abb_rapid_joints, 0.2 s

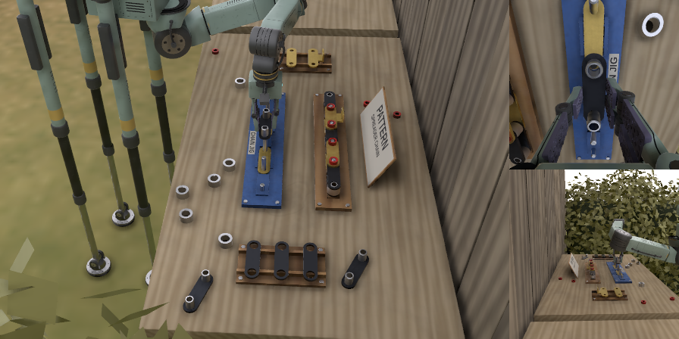R joints -25 104 74 116 70 98 -13, 559 -242 88, 0 0 -100, -99 -15 0, 31. Torso joints 618. Base. Camera 805 -1522 1125, -15 72 -68, 98 21 -1
MoveAbsJ [-24.8,103.8,73.6,116.3,70.4,98.0,-13.3], vmax, fine, tool0;
g_MoveTo 31.3;
Set_torso [617.9];
Set_base [0.0,0.0,0.0];

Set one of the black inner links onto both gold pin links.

MoveAbsJ [-24.8,103.6,74.1,116.5,70.8,97.7,-13.8], vmax, fine, tool0;
g_MoveTo 19.3;
Set_base [-0.1,-0.1,0.0];
